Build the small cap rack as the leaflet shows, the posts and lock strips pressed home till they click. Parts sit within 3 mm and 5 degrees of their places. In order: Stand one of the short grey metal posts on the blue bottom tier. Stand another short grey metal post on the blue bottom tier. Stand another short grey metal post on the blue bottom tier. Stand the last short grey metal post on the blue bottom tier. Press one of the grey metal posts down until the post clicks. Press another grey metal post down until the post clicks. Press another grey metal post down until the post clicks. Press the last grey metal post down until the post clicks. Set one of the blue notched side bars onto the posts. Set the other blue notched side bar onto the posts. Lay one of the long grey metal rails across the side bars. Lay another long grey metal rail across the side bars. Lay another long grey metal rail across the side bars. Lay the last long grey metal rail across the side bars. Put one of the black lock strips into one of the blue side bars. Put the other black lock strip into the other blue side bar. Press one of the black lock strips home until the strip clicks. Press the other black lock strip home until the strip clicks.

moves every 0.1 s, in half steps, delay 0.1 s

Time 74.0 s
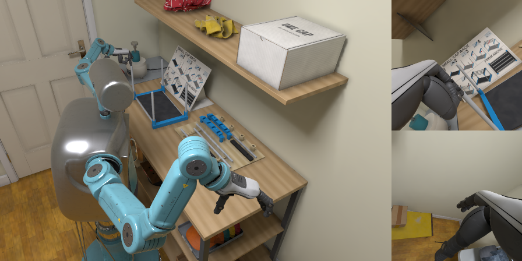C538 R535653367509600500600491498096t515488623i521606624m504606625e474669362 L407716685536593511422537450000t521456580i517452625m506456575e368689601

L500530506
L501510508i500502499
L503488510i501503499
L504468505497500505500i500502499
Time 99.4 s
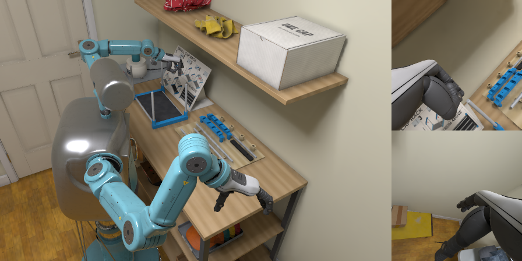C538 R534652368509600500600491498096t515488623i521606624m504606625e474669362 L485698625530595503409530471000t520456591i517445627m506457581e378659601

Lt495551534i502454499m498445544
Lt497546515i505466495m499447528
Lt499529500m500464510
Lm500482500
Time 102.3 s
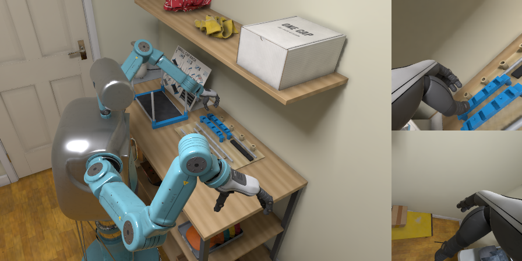C538 R535652368509600500600491498096t515488623i521606624m504606625e474669362 L532739603516598509415519452034t515479624i521430625m504429625e442660605

L505588496i500498500
L502566499500498500500
L500536500
hold
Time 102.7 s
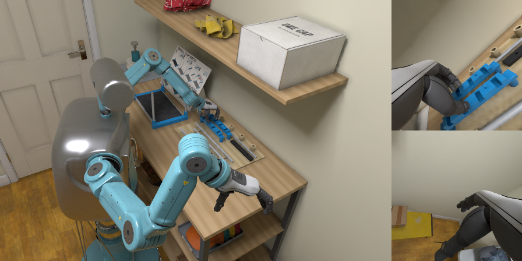C538 R535652368509600500600491498096t515488623i521606624m504606625e474669362 L534758602515598509415517449035t515479624i521428625m504428625e451671604

L500500500
hold
hold
L500510500
L500520500
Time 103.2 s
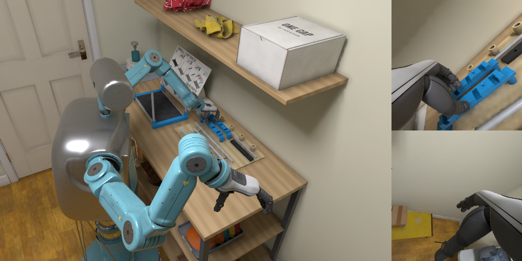C538 R535652368509600500600491498096t515488623i521606624m504606625e474669362 L534759602515598509416518449035t515479624i521428625m504428625e451671604

L500532500
L500538500
L500534500
L500522500
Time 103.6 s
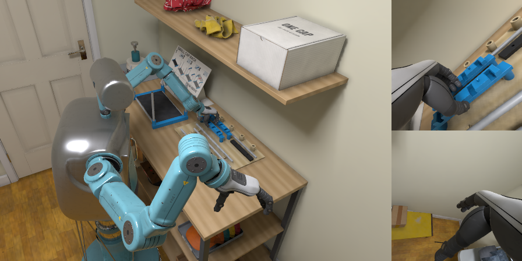C538 R535652368509600500600491498096t515488623i521606624m504606625e474669362 L533766602515598509415517449035t515479624i521428625m504428625e453676604

L500510500
hold
hold
Lt500498500i500502500m500502500
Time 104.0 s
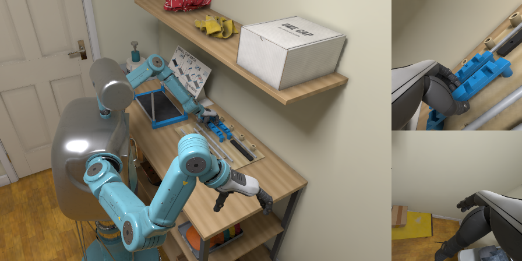C538 R534652368509600500600491498096t515488623i521606624m504606625e474669362 L534767602516598509416518450035t515479624i521428625m504429625e453677604

Lt500496500i500504500m500504500
Lt500496500m500504500
Lt500496500i500504500m500504500
Lt500497500i500504500m500504500
Lt500497500i500504500m500504500
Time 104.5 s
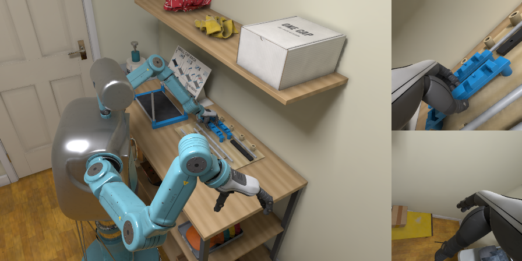C538 R535652368509600500600491498096t515488623i521606624m504606625e474669362 L534768602515598509416518449026t516474624i521433625m504433625e454677604

Lt500497500i500504500m500504500
Lt499501500i500504500m500500501
Lt500497500i500501500m500501500
Lt501489497i500505498m500503498
Lt502481494i499509496m500506497
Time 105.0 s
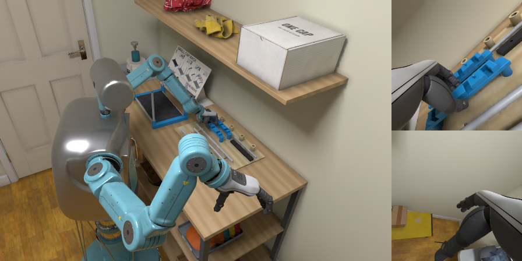C538 R535652368509600500600491498096t515488623i521606624m504606625e474669362 L534768602515598509416518449023t515474624i521437626m504436626e454677604

Lt501481494i499511496
Li499512497m500507498
L500494500
L500488500
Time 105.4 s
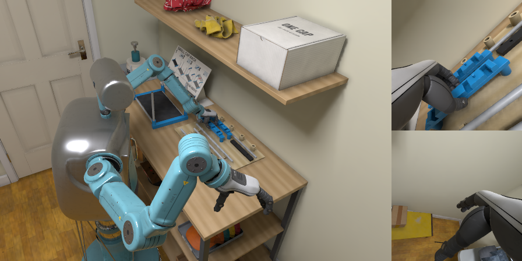C538 R535652368509600500600491498096t515488623i521606624m504606625e474669362 L533768602515598509415517450019t515471624i521437625m504437625e453677604

L500482500i500512496
L500476500
L500478500
L500484500
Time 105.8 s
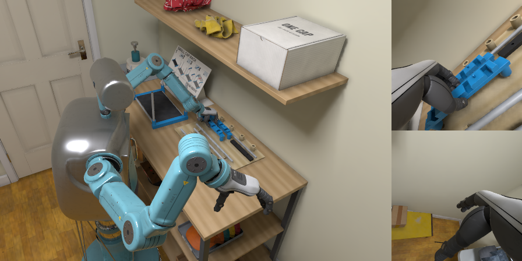C538 R535652368509600500600491498096t515488623i521606624m504606625e474669362 L533764602515598509415518449019t515471624i521438625m503437625e452674604

L500492500
hold
hold
L498472501500490500500
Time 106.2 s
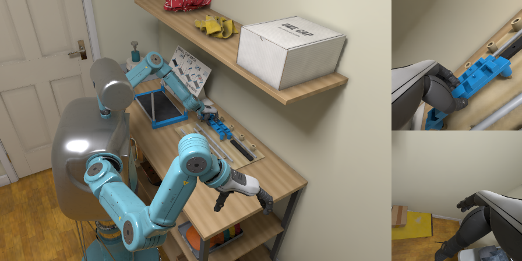C538 R535652368509600500600491498096t515488623i521606624m504606625e474669362 L533762602515598509415517449019t515471624i521438625m504437625e452673604

L494440500500480500500
L484414501500472500500e486442490
L473404507501466502500e473440494
L462400512501464502500e461444498
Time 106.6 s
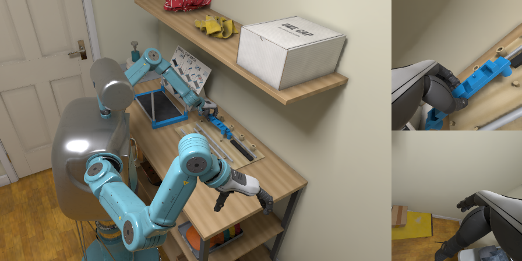C538 R535652368509600500600491498096t515488623i521606624m504606625e474669362 L532752603514598511422518439019t515471624i521438625m504437625e450667604

L451404516500466500500
L440408522500468500500
L432416529501470502500
L426424532501470502500
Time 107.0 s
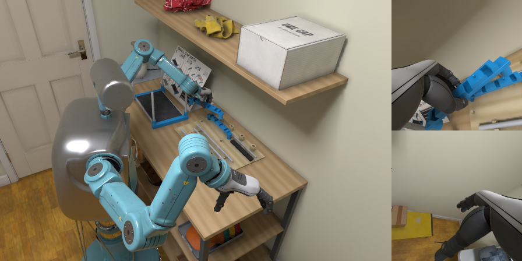C538 R535652368509600500600491498096t515488623i521606624m504606625e475669362 L520729607511598514442518421019t515471624i521438625m504437625e436656605

L422430538500472500500
L419436543500474500500
L417442548501474502500
L416448553501476502500
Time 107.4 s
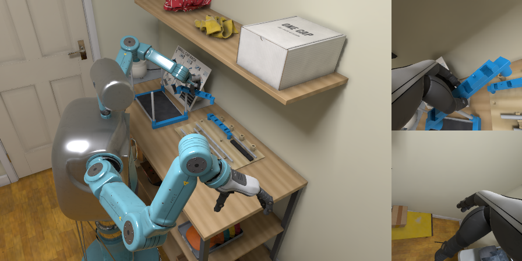C538 R535652368509600500600491498096t515488623i521606624m504606625e475669362 L506716614509598515456518412019t515471624i521438625m504437625e423656609

L416454557501476502500
L419462560500478500500e432554516
L422468559501480502500e435520500
L422472563501478502500e434486486
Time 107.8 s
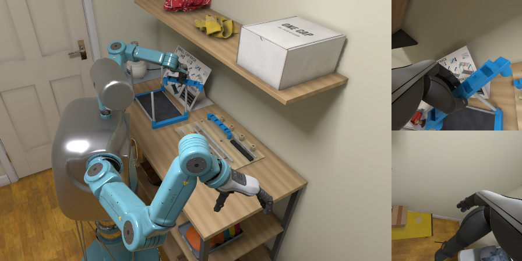C538 R535652368509600500600491498096t515488623i521606624m504606625e474669362 L488707626506599516471517406019t515471624i521438625m504437625e407666613

L418474571501476502500e431466474
L417476575500478500500e437474474
L420482577500478500500e446484478
L425486579501476502500
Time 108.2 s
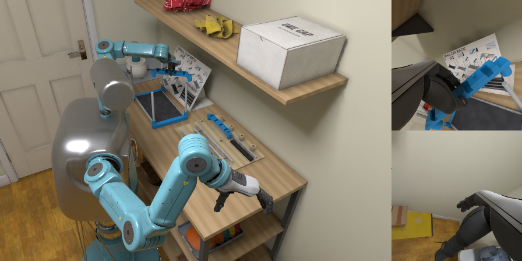C538 R534652368509600500600491498096t515488623i521606624m504606625e474669362 L470701642503599516488517402019t515471624i521438625m504437625e390661608

L428488582501476502500
L429492584500476500500
L432496587500474500500
L434498589500474500500
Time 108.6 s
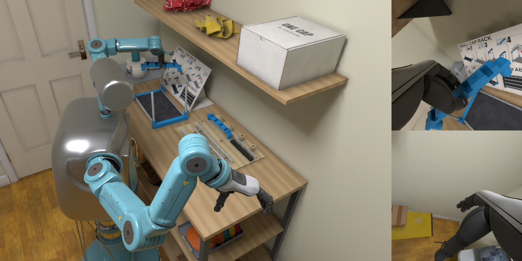C538 R535652368509600500600491498096t515488623i521606624m504606625e474669362 L454699659500599516506516401019t515471624i521438625m504437625e385660605

L437500590503474501500
L440504593503472501500
L443508595500470500500
L447512595500468500500
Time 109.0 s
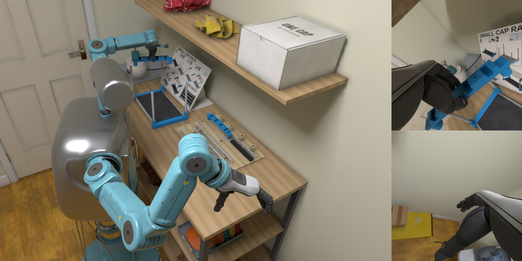C538 R534652368509600500600491498096t515488623i521606624m504606625e474669362 L442699676497599516523516404019t515471624i521438625m504437625e387661606

L452516591500468500500
L463526573500472500500t502481494m501505498
L474532550500480500500
L488524527503488501500
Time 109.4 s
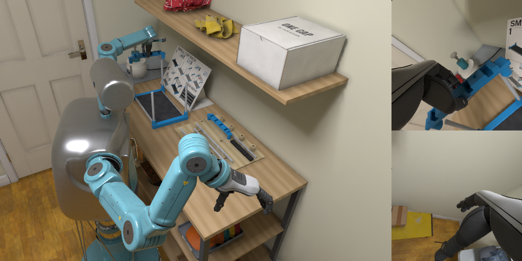C538 R535652368509600500600491498096t515488623i521606624m504606625e474669362 L432703695494599513543514411019t515471624i521438625m504437625e396667612

L497510509
hold
hold
L500500500
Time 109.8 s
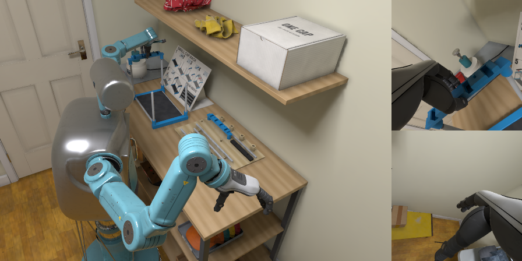C538 R535652368509600500600491498096t515488623i521606624m504606625e474669362 L430706698493599514548515414019t515471624i522438625m504437625e399670613

L499502498
L499504496500498500500
L499508496
L501512497497498499500
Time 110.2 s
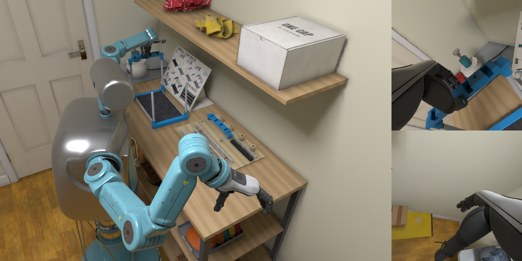C538 R535652368509600500600491498096t515488623i521606624m504606625e474669362 L430706698493599514548516414019t515471624i522438625m504437625e399670613

L502512499
L500514500
L500512500
L499508498
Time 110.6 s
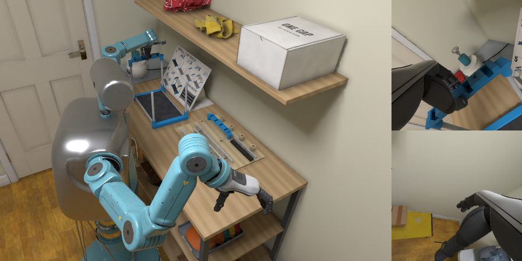C538 R535652368509600500600491498096t515488623i521606624m504606625e474669362 L430709698493599513549514414019t515471624i522438625m504437625e399671613

L500506500
hold
hold
hold
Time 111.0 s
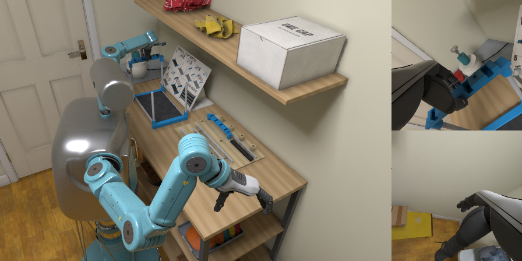C538 R535652368509600500600491498096t515488623i521606624m504606625e474669362 L430710698493599513549514414019t515471624i522438625m504437625e399671613

L500502500
L500508500
L500512500t503481494
L499514498
L499512498
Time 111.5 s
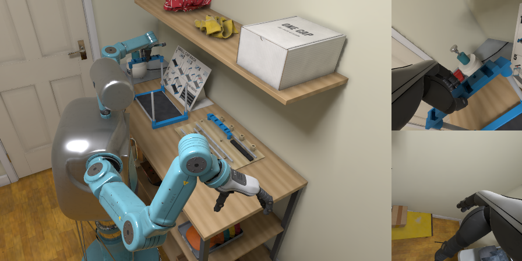C538 R535652368509600500600491498096t515488623i521606624m504606625e474669362 L430712698493599513549514414019t516471624i522438625m504437625e398671613

L500508500t502486496i499509497m500504499
Lt501495499i500503499m500501500
L500502500t500501500i500499500m500499500
Lt500501500i500499500m500499500
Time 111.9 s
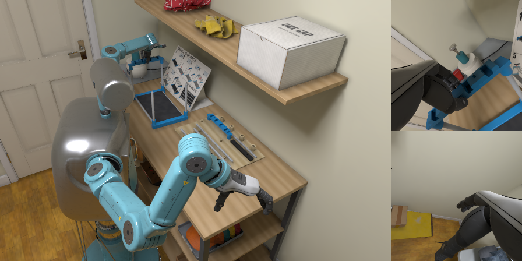C538 R535652368509600500600491498096t515488623i521606624m504606625e474669362 L430714698493599513549514414020t516472624i521437625m504436626e398672613

Lt500501500i500498500m500498500
Lt500502500i500498500m500498500
Lt500505500i500494500m500494500
Lt500507500i500493500m500493500
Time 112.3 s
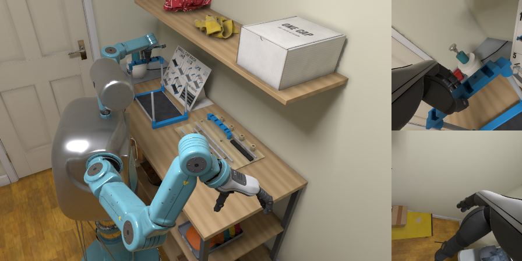C538 R535652368509600500600491498096t515488623i521606624m504606625e474669362 L430714698493599513549514414027t516475624i522433625m504433626e398671613

Lt500504500
hold
hold
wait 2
L500478500t500499500m500501500
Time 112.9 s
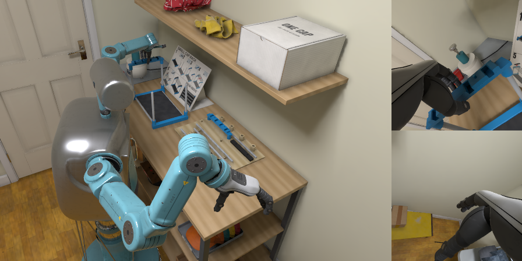C538 R535652368509600500600491498096t515488623i521606624m504606625e474669362 L430714698493599513549514414036t515479624i522428625m504427626e398671613

L500458500
L501454497501506502500
L505466496499514503500
L511480490496524506500
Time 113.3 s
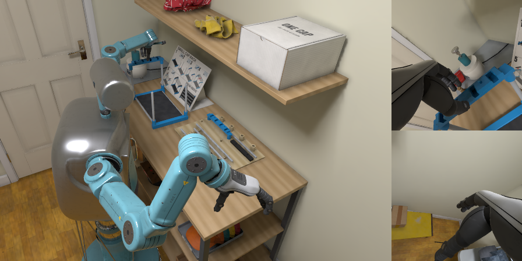C538 R535652368509600500600491498096t515488623i521606624m504606625e474669362 L430707697493599513548515413035t516478624i522428625m504428626e398670613

L521492481496530506500
L532504469496534508500
L541514457496536508500
L551520450496536508500
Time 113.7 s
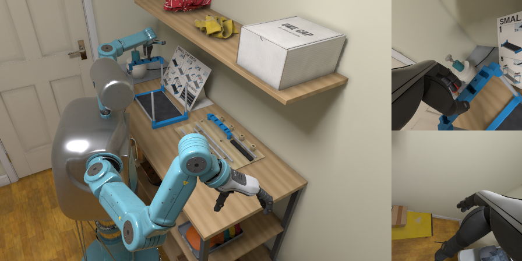C538 R534652368509600500600491498096t515488623i521606624m504606625e474669362 L435705692491599512525514404035t516478624i522428625m504428626e393667610

L559522443496536508500
L568522438498534507500
L575522433498534507500
L579520432498532507500
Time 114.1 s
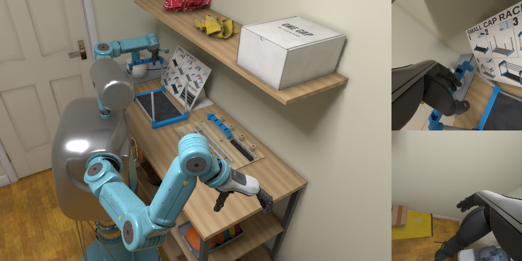C538 R535652368509600500600491498096t515488623i521606624m504606625e474669362 L448710680488598513499513401035t516478624i522428625m504428626e391666610

L581518432498532507500
L583512433498530507500
L583508433498528507500e537522515
L586504434500526506500
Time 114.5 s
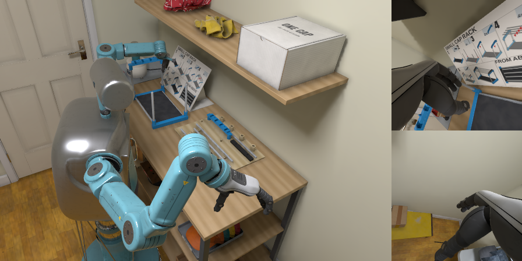C538 R534652368509600500600491498096t515488623i521606624m504606625e474669362 L465713665486598516476512404035t516478624i522428625m504428626e397669612

L586500436500524506500
L580498442499522504500
L570498450499518504500e587636516
L570494450499518504500e601632501
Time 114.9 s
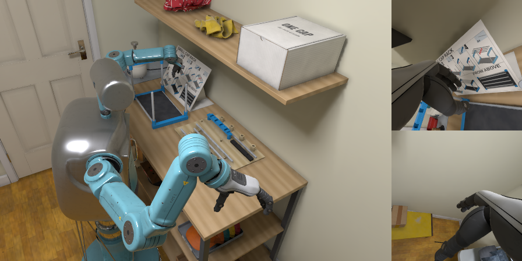C538 R535652368509600500600491498096t515488623i521606624m504606625e475669362 L482713653484597518459511409035t516478624i522428625m504428626e410689616

L583488444500520506500e618590487
L590486439502520508500
L591484437502520508500
L590486439502518506500
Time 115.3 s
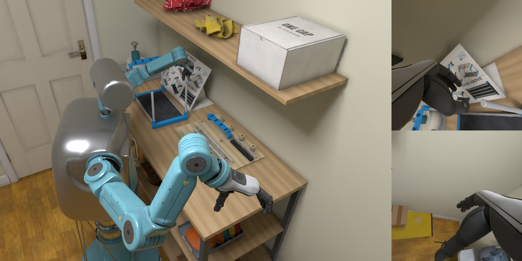C538 R535652368509600500600491498096t515488623i521606624m504606625e475669362 L499711641483596521447509416035t516478624i522428625m504428626e434703612

L588488442502518506500
L590492441502520506500
L590500439502520508500
L588512440502520508500
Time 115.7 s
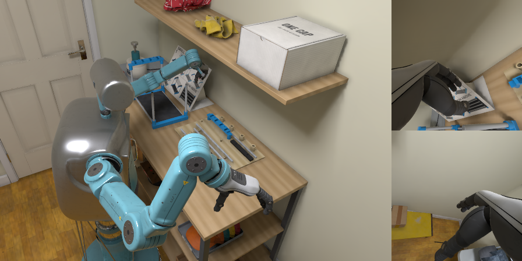C538 R534652368509600500600491498096t515488623i521606624m504606625e475669362 L518708628481595524436507424035t516478624i522428625m504428626e452703604

L588528442502520508500
L579544445502520508500
L570566450502520506500
L561592461501518508500
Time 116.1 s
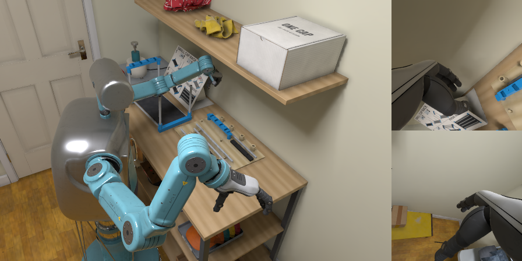C538 R534652367509600500600491498096t515488623i521606624m504606625e474669362 L534713616480594529426505433035t516478624i522428625m504428626e462703597

L504500507500500500500
L505502503
hold
hold
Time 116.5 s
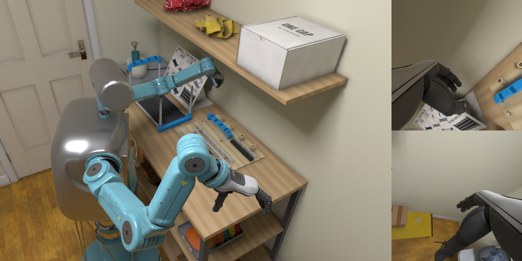C538 R534652368509600500600491498096t515488623i521606624m504606625e475669362 L533712617480593529426505433035t516478624i522428625m504428626e463703597

hold
hold
hold
hold
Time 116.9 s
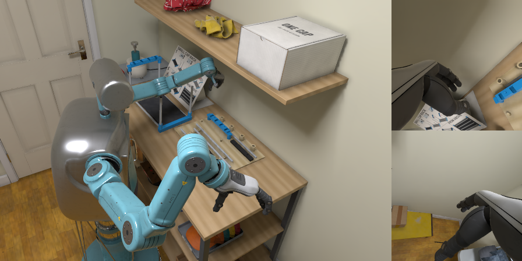C538 R534652368509600500600491498096t515488623i521606624m504606625e475669362 L533712617480593529426505433035t516478624i522428625m504428626e463703597

hold
hold
hold
hold
L501504504
